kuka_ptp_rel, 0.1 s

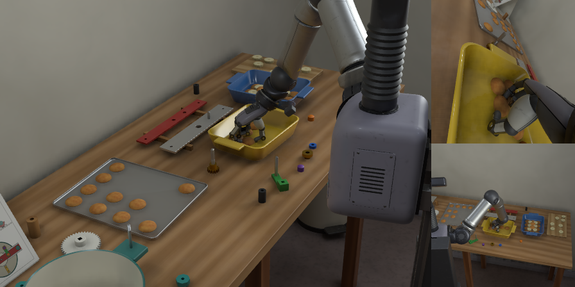R joints 151 36 -37 113 69 -31 -139, 390 -371 3, 0 0 -100, 90 44 0, 19, tips 14 17 90, 15 60 90, 6 37 56, -8 35 50. Torso joints 747. Base. Camera 17 1021 822, 27 -83 -49, -95 -30 -3

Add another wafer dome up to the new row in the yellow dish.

GRIP(16.9)
SET_index({index_x -0.3, index_y 1.0, index_z 0.5})
